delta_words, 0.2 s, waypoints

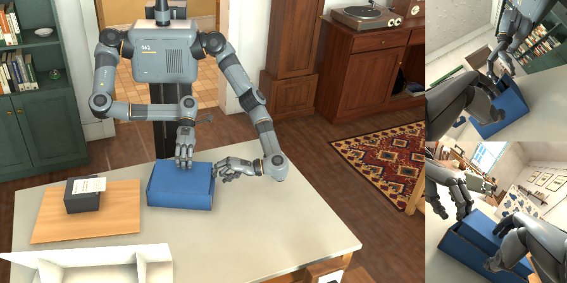R -85 923 1160, -3 95 -30, -9 -30 -95, 57, tips 16 7 124, 26 79 125, 6 82 125, -15 78 121. L 40 955 1116, -66 75 2, 75 66 -5, 31, tips 17 -23 123, 26 -70 125, 6 -70 124, -13 -40 66. Base. Camera 1829, 1 58 81, 100 -1 0

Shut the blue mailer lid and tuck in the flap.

R right 1 down 9 away 4 tipaway 7 tipright 1 close 5t500503500i500499500m500497500r500500500 L down 11 away 1 tipaway 1 tipright 1 close 15t500501500i499508498m500504500r500500499 B500500500
